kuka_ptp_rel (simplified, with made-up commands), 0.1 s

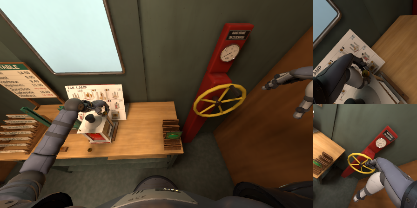R joints -20 77 70 132 93 -104 30, 330 -402 532, 0 0 -100, 100 0 0, 96, tips 15 -12 123, 21 106 124, 4 106 125, -13 107 122, -28 104 102. L joints 16 40 -12 99 44 -68 -1, 552 321 195, 0 0 -100, -96 28 0, 22, tips 16 -28 124, 23 -64 125, 6 -65 125, -10 -40 66, -21 -39 60. Torso joints 882. Base. Camera 127 -6 770, 65 -3 -76, -5 -100 0

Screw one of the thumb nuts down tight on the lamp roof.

R: PTP_REL {A1 -0.06, A2 -0.28, A3 -0.03, A4 -0.19, A5 -0.17, A6 0.01, A7 -0.41}
L: PTP_REL {A1 3.03, A2 0.00, A3 -1.19, A4 -4.69, A5 8.10, A6 -2.59, A7 -14.39}
L: GRIP(3.9)
L: SET_thumb({thumb_x 0.4, thumb_y -1.3, thumb_z -1.0})
L: SET_middle({middle_x 0.0, middle_y 1.1, middle_z -0.3})
